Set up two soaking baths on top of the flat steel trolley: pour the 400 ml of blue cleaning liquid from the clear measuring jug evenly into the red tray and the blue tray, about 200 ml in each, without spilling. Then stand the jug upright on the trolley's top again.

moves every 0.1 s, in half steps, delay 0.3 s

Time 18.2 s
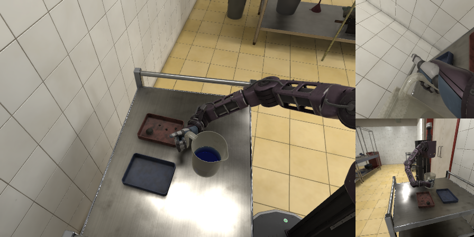C552 R503674351510482402401507488000t554581566i519541553m504537555r490536552l476540551e578643381

Ri500501498r500501497
Ri500501498l500500499
hold
Ri500497502m500498505r500498505l502497499
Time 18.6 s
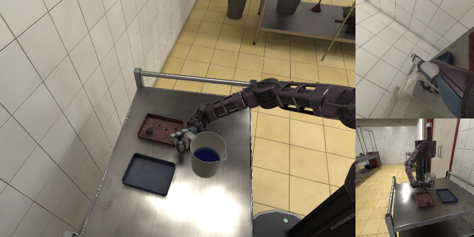C552 R503675351510482402401506488000t554580567i519541552m504537555r490535552l476540549e577644380

Ri500498503m500501508r500501507l502497501
Ri500499505r500501508l500501505
Ri501500507m500502508r500502508l499501506
R505478449i501501507m500503508r500503508l499501506
Ri500502507m500503508r500503508l499502506
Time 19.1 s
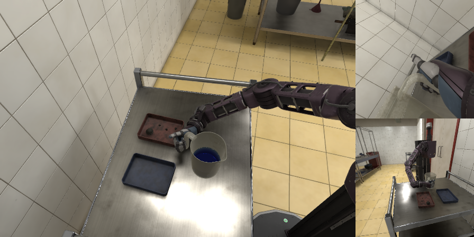C552 R503675351510482402401506488000t554580567i519539553m504536559r490534556l477537549e577644379

Ri499502507m500504509r500504508l499503506
R504478448i499503507m500505508r500505508l500503506
Ri500502506m500506508r501506508l500501505
Ri500501506m500507508r500507508l500500504
